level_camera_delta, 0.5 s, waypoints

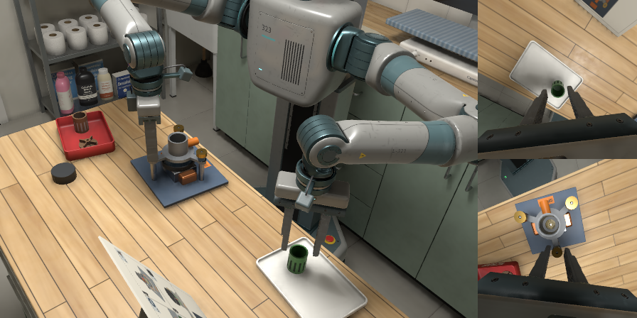R -170 676 880, 0 100 0, 18 0 -98, 35. L 162 701 622, 0 100 1, -98 0 20, 52. Camera 777, 3 62 79, 100 -5 0

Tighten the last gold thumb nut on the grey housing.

R500500500500346500500 L500500500500500500500
